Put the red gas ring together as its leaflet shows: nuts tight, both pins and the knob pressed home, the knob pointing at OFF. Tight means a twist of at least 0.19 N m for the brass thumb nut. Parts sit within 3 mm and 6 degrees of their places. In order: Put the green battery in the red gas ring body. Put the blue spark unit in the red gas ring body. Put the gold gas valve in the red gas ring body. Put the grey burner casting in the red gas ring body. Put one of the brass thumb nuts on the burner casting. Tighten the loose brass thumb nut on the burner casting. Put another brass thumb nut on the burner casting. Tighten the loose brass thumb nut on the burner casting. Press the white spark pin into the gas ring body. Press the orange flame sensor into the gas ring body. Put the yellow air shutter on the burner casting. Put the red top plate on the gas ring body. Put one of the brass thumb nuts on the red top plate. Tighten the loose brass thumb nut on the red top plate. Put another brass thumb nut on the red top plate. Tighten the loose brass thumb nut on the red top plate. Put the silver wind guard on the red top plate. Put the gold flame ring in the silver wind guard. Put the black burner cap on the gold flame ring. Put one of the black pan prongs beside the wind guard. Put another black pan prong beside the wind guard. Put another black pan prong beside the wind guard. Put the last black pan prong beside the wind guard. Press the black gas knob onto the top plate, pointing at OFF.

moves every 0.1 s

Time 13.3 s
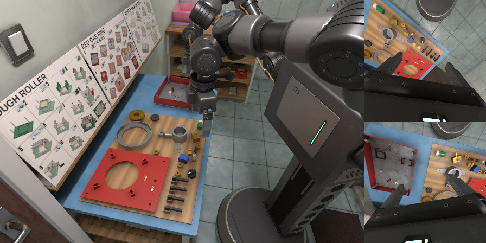C543 R512635464500600500522500402110e556546504 L515613368500600500522500402110e564531322

hold
R500498500 L500498500
R500493500e500493500 L500493500e500493500
R501486500e500486500 L500486500e500486500
R501480499e500480500 L501480500e500480500
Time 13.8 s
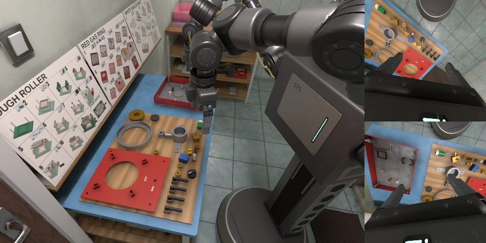C543 R512631464500600500522500402110e556543504 L515609368500600500522500402110e565528323

R501475499e501478500 L501476499e501478500
R500473500e502476499 L501474499e502477501
R500476500e501477499 L500476500e501478501
R500480500e500479500 L500479500e500479501
R500481500e499480500 L500480500e500479500
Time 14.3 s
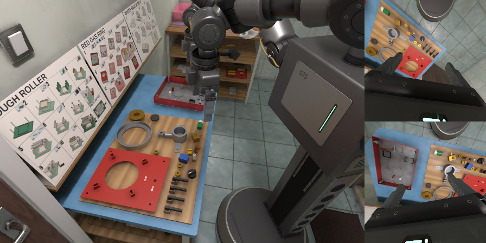C543 R512619464500600500522500402110e556531504 L516597368500600500522500402110e565516323

R500479500e500479500 L500479500e500479500
R500479500e500479500 L500479500e500479500
R500479500e500480500 L500480500e499480500
R500479500e500479500 L500479500e500479500
R500479500e500479500 L500479500e500479500
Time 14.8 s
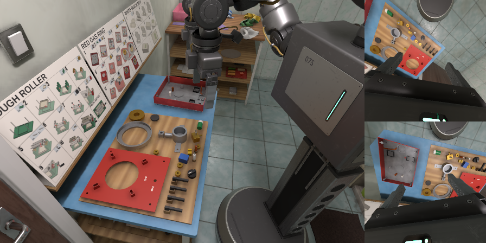C543 R512607464500600500522500402110e556520504 L515585368500600500522500402110e565505323

R500479500e500479500 L500479499e500479499
R501480499e500480500 L501480499e500480499
R501482499e499481500 L501482500e499480499
R500487500e497484501 L500487500e497483499
R500494500 L500494500
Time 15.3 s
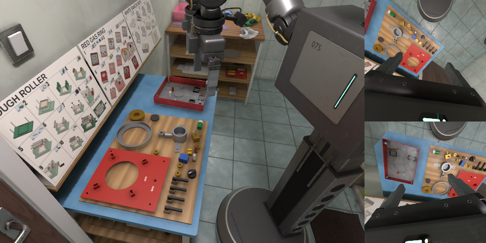C543 R512598464500600500522500402110e556509504 L516576368500600500522500402110e565495323

hold
hold
hold
hold
hold
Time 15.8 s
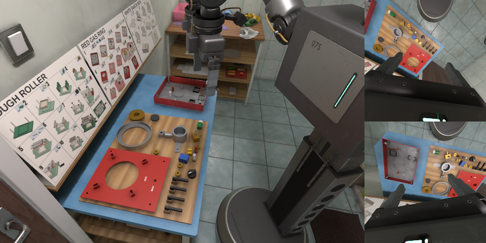C543 R512599464500600500522500402110e556509504 L516577368500600500522500402110e565494322

hold
hold
hold
hold
hold
B506500496
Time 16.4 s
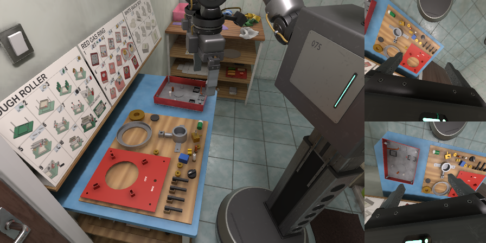C543 R512599464500600500522500402110e556509504 L515577368500600500522500402110e565494322

B517500490
B525500485
B522500487
hold
hold
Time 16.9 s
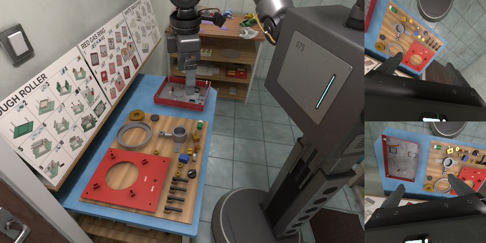C543 R504600466501600500518500402110e551509505 L504578370501600500519500402110e554494323

hold
hold
hold
hold
hold
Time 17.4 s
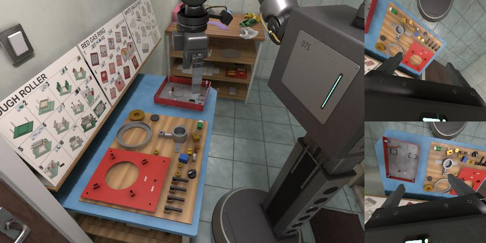C543 R506599466500600500518500402110e552509505 L507577370500600500519500402110e554494323

hold
hold
hold
hold
B500500507
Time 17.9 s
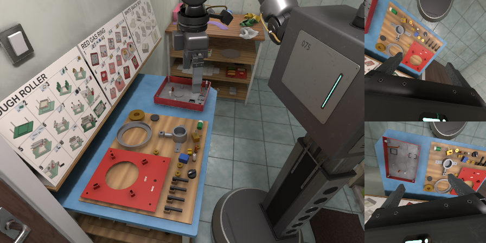C543 R507598466500600500519500402110e552509505 L507576370500600500519500402110e554494323

B500500523
R498501499 L498501499 B500500540
B500500550
R501498496 B500500547
L502499497 B500500534
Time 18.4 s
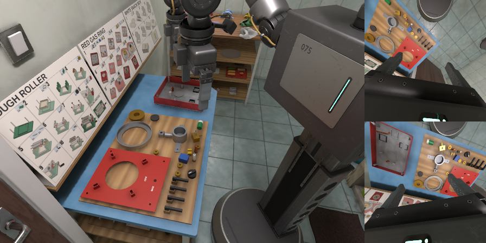C543 R495598448500600500533500406110e535509494 L509577353500600500533500406110e562494315

B500500514
R501501505 L500500505
hold
hold
R500499498
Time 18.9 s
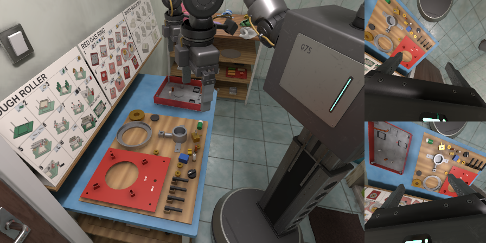C543 R494599448500600500534500406110e533509492 L510577353500600500534500406110e564494313

hold
hold
hold
hold
hold
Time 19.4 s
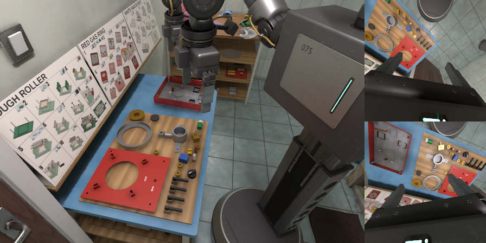C543 R494599447500600500534500406110e533509492 L510577353500600500534500406110e564494313

hold
hold
hold
hold
hold
